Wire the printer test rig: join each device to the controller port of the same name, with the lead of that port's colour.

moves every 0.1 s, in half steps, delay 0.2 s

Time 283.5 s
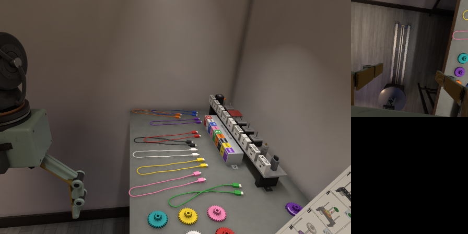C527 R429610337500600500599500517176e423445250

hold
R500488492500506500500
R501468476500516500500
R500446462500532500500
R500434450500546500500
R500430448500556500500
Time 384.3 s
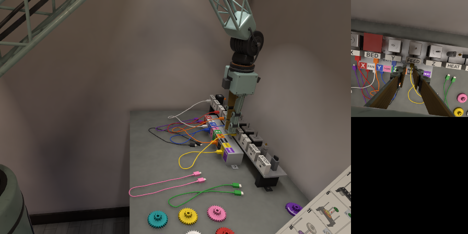C527 R564610463502600501516500401026e486452412

R470502601
R470500601
R469504600501498501500
R469504600
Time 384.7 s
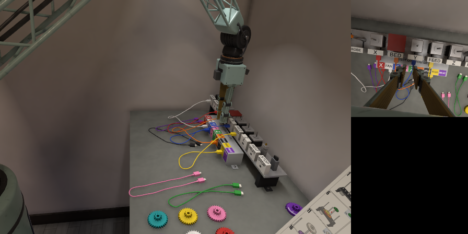C527 R558611483502600499516499401026e482456424

R470502598
R470502598
R471504600504500501500
R472506590
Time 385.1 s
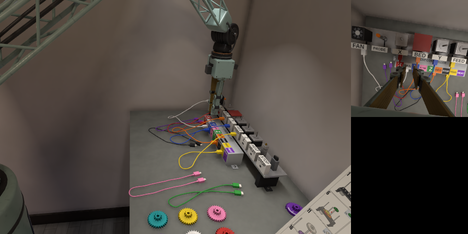C527 R552611503501600499517499401026e479463435

R478508576
R483504553503498500500
R491504533
R496502516
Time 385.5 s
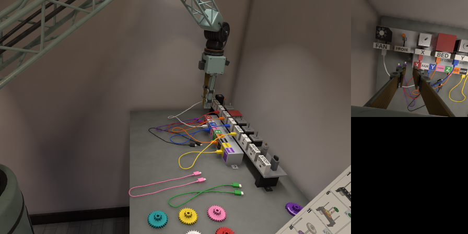C527 R546612520500600499518499402026e477470444

R497500509
hold
R500500500
hold
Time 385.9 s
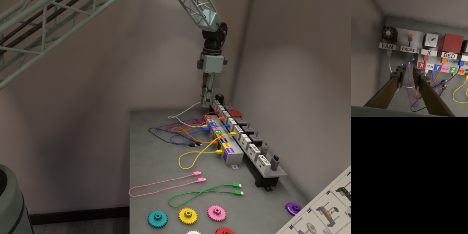C527 R546612522500600500518500402026e476471445

hold
R487514499500500500489
R474530495
R462546494
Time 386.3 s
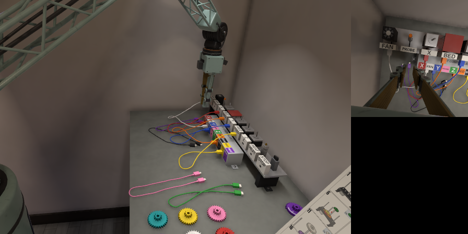C527 R545613521500600500518500402025e476470445

R459554491500498500500
R467564494
R480570495
R491564497
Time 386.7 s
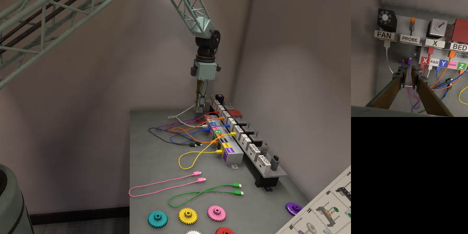C527 R537626520501600500519500402015e474471448

R496550499
R500534500
R500524500500500500507
hold
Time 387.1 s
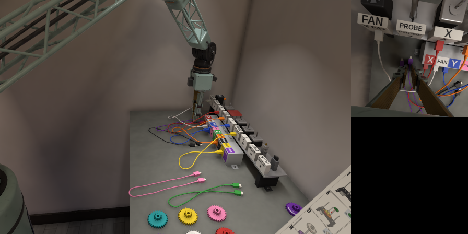C527 R537636520500600500519500402015e476477450

R500502500
hold
R503500500
R509498503
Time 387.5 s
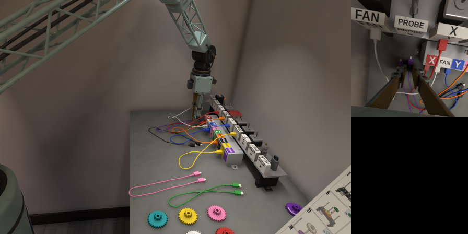C527 R537637520500600500519500402022e477477451

R514500502
R517502502
R517500502
hold
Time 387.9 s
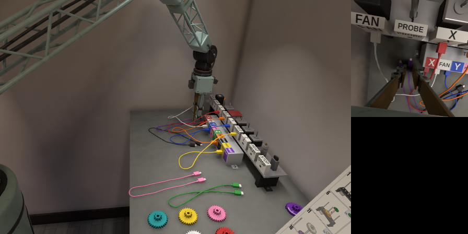C527 R539637520500600500519500402022e478479451

hold
hold
R500500500500500500478
hold
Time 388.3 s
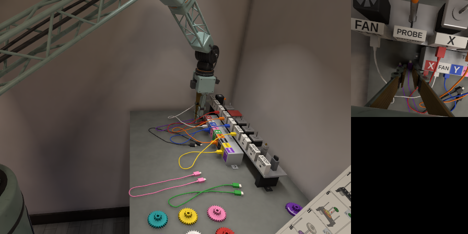C527 R540637520500600500519500402022e478480451

hold
hold
hold
hold
